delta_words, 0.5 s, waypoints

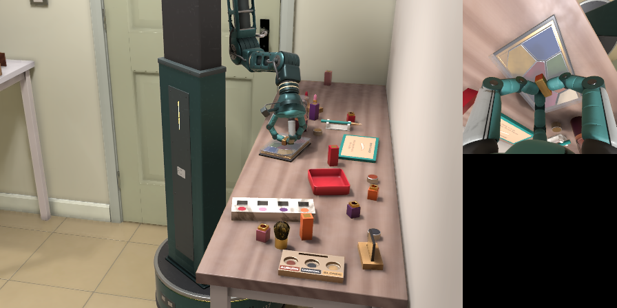R 176 687 1609, 3 100 -2, -6 2 100, 12, tips 0 -11 132, 19 11 136, -9 5 137. Base. Camera 710, 0 41 91, 100 0 0

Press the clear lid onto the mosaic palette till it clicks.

R left 1 down 6 away 1 tipaway 0 close 12t500500500i488493494m511494492 B500500500
